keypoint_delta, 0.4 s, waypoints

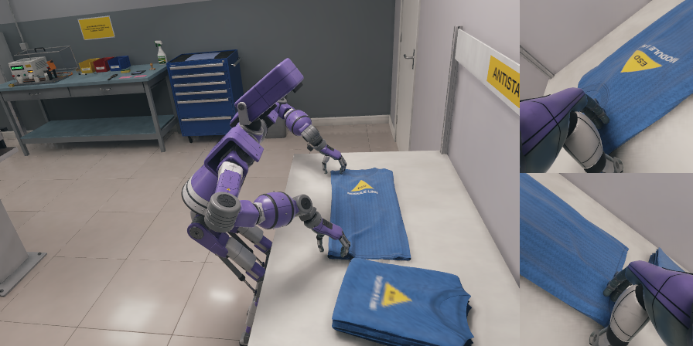R 157 914 1106, 0 100 0, 98 0 -19, 58, tips 15 11 124, 21 83 125, 4 83 125, -13 84 122. L 259 914 1688, 0 100 0, -98 0 19, 58, tips 15 -10 124, 21 -83 125, 4 -83 125, -13 -83 121. Base. Camera 939, -5 46 89, 99 11 0

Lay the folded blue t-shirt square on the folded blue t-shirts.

R506422499496499502505499500t500500500i500500500m500500500r500500500 L506423498500499500500499500t500500500i500499500m500500500r500500500 B500500500
